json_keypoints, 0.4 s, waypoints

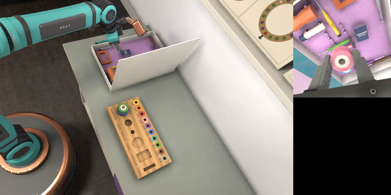R 696 20 950, 31 -13 -94, 50 87 4, 36. Camera 230 -516 1743, 43 25 -87, 74 -64 18
{"arm": {"points": [659.1, 35.4, 1063.6, 681.7, -4.4, 949.2, 709.7, 44.1, 951.5]}}

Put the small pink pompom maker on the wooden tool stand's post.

{"arm": {"points": [515.6, -35.8, 1120.9, 563.1, -68.1, 1015.1, 573.1, -50.8, 1016.1]}}
